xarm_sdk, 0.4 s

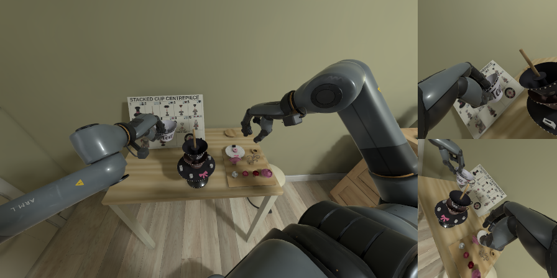R 336 -358 1041, 13 0 -99, 99 1 13, 19, tips 17 29 123, 25 65 125, 6 65 125, -13 40 66. L 561 -128 999, 34 -38 -86, -56 65 -52, 0, tips 16 -39 123, 24 -55 125, 6 -53 124, -14 -42 56. Base. Head -34 39. Camera 121 -48 1305, 65 -44 -62, -56 -83 0
right.set_servo_cartesian([335.9, -357.9, 1040.6, 172.6, 0.1, 90.8])
right.set_gripper_position(170)
right.move_thumb(16.6, 29.2, 123.3)
right.move_index(25.1, 65.0, 124.7)
right.move_middle(5.6, 64.6, 124.6)
right.move_ring(-13.1, 40.1, 66.4)
left.set_servo_cartesian([561.3, -128.4, 999.0, -149.0, 0.5, -138.8])
left.set_gripper_position(0)
left.move_thumb(16.5, -39.3, 122.7)
left.move_index(24.2, -55.2, 124.6)
left.move_middle(5.6, -53.5, 124.0)
left.move_ring(-13.5, -42.3, 56.3)
base.move(0.0, 0.0, 0.0)
head.move(-33.9, 38.6)

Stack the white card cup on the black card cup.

right.set_servo_cartesian([336.0, -357.9, 1040.7, 172.6, 0.1, 90.8])
right.move_thumb(16.7, 29.6, 123.3)
right.move_index(25.1, 65.1, 124.7)
right.move_middle(5.6, 64.0, 124.6)
right.move_ring(-13.3, 40.1, 66.1)
left.set_servo_cartesian([513.6, -157.0, 1079.6, -148.7, 0.8, -126.1])
left.move_thumb(22.8, -76.3, 101.0)
left.move_index(22.2, -34.2, 114.5)
left.move_middle(5.6, -34.8, 112.8)
left.move_ring(-13.4, -42.3, 56.3)
